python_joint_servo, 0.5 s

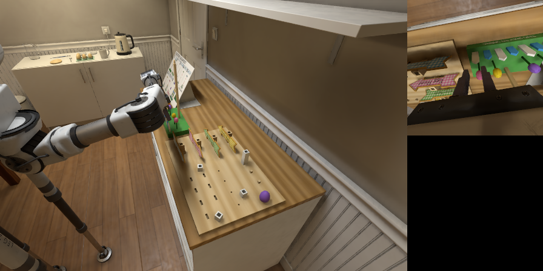R joints 17 105 -93 104 89 -83 83, 702 284 946, 26 -1 -97, -7 100 -3, 27. Torso joints 621. Base. Camera 561 -578 1498, 29 73 -62, 93 -37 1
arm.servo_j([0.299, 1.839, -1.626, 1.815, 1.558, -1.447, 1.451])
arm.gripper.move(0.027)
torso.move(0.621)
base.move(0.000, 0.000, 0.000)

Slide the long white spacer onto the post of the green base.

arm.servo_j([0.275, 1.900, -1.611, 1.798, 1.595, -1.565, 1.086])
